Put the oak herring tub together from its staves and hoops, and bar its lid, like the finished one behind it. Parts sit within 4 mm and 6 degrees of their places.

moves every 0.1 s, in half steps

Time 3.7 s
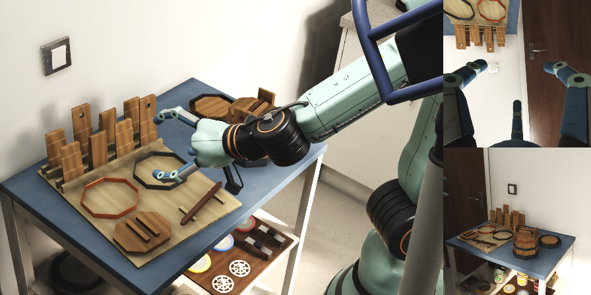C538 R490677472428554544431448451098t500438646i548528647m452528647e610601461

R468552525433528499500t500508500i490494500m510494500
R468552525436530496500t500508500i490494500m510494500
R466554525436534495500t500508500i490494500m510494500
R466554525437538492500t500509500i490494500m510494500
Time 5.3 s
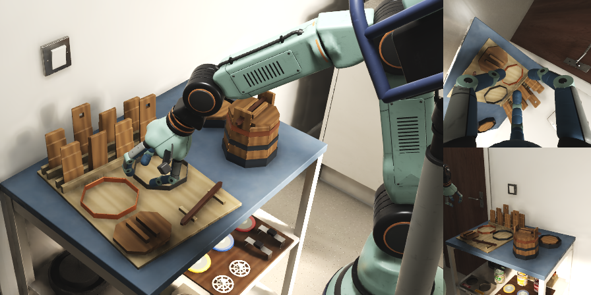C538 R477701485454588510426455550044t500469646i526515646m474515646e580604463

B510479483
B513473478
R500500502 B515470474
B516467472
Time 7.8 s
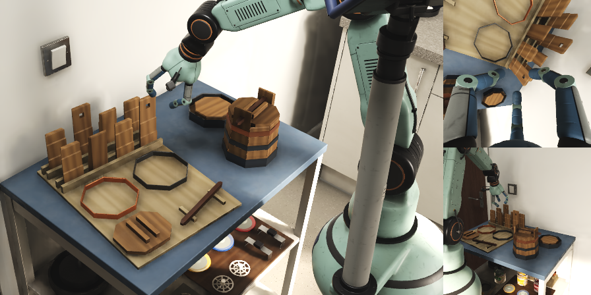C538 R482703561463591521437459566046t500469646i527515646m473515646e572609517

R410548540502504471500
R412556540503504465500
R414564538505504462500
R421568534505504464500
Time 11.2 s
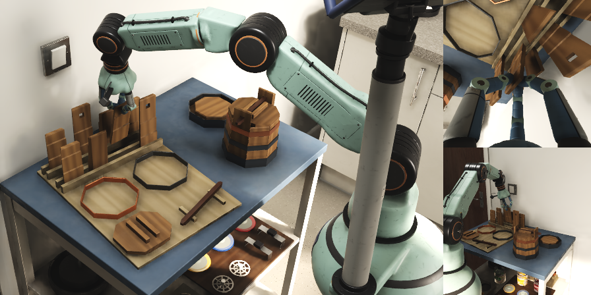C538 R451721574498596527424481563003t500485646i505505643m494505643e532644529

R504394501507472515500
R507394503509472515500
R514398507509470515500
R537418523509474513500
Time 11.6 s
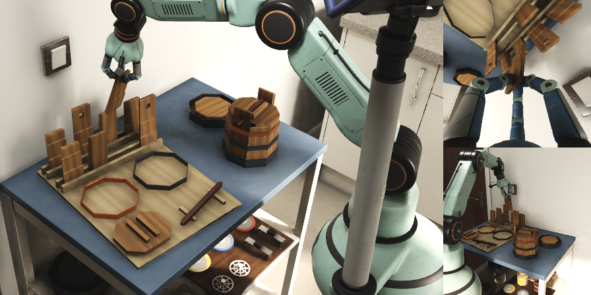C538 R452698575481593530416469543003t500485646i505505643m494505643e544629526

R562442543508480511500
R578470556506488509500
R586494560504492507500
R588504562503494505500
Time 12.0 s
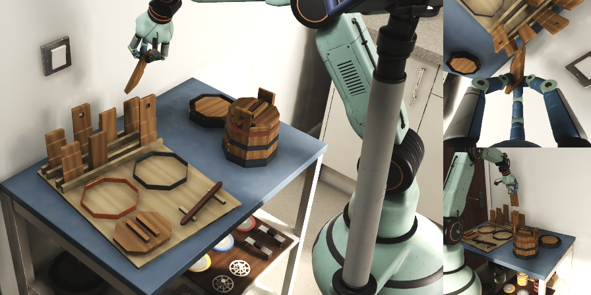C538 R468691586470590532414461532003t500485646i505505643m494505643e561617526

R588506562503496504500
R586508562502494502500
R582512563502494500500
R581514567504494497500
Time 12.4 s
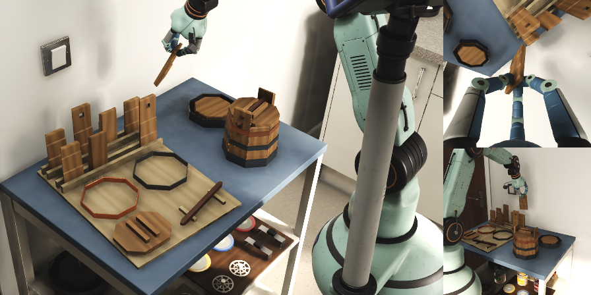C538 R486692600467589532414458528003t500485646i505505643m494505643e571612528

R581518569503492493500
R577520570500492492500
R575522571500492490500
R573526571499490486500
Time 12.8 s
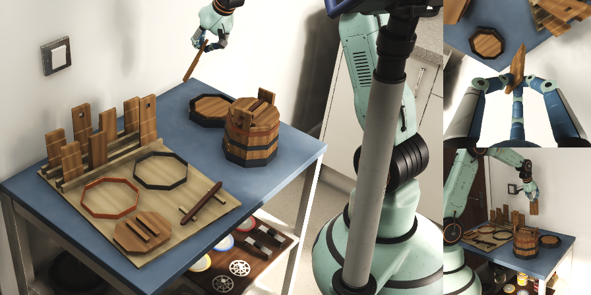C538 R503697616470590531410463522003t500485646i505505643m494505643e575613534

R570528574501488484500
R570530576501488484500
R567532572499490484500
R562544567498486480500
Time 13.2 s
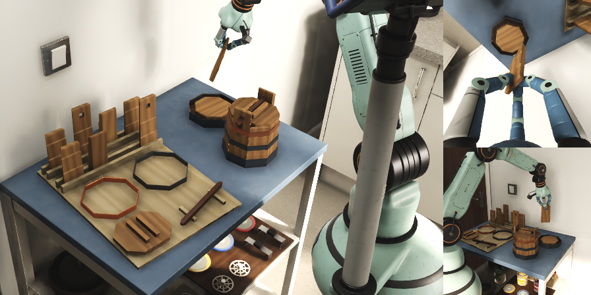C538 R519703631478594528405473514003t500485646i505505643m494505643e576618544

R555560558498482478500
R534576538497480476500
R516588519497480474500
R505580507497482476500
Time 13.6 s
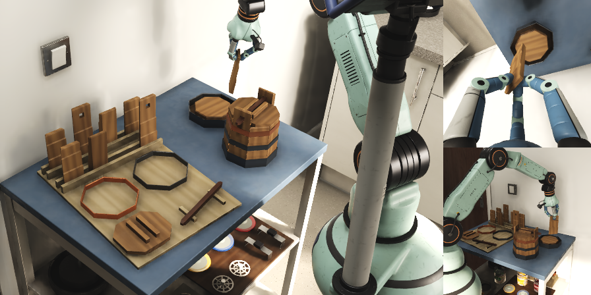C538 R527719640491597523400491499003t500485646i505505643m494505643e572627555

R500564502496486482500
R498536500498492490500
hold
hold
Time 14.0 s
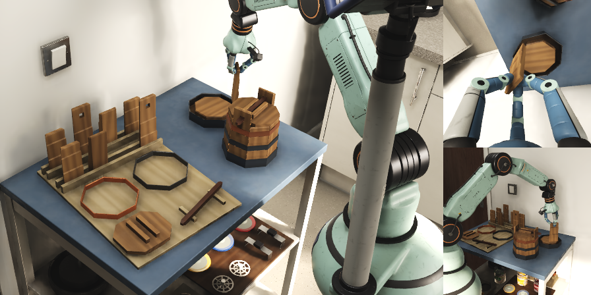C538 R527728641498598521400500492003t500485646i505505643m494505643e569632559

hold
R498514498502500498500
R496526499501498496500
R498526498
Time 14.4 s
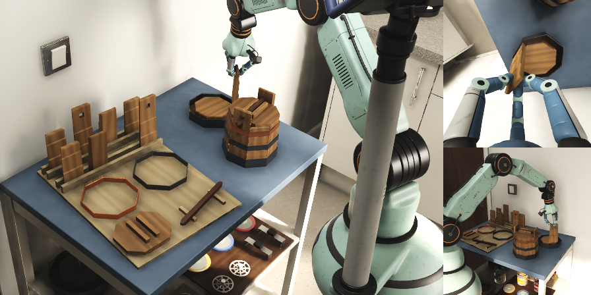C538 R527731641499598521400501492003t500485646i505505643m494505643e568634559

R500520498
R500520498
R500524500
R500526500
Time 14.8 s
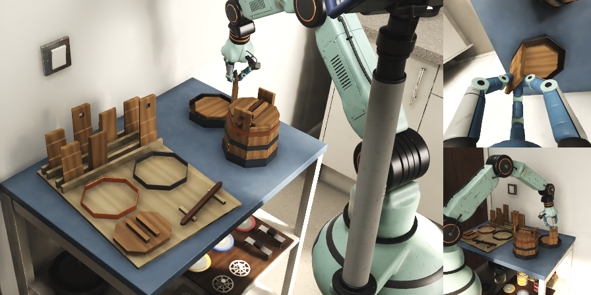C538 R527736640500598521400501492003t500485646i505505643m494505643e567635561

R500522500
R500512500
R500504500
hold
hold
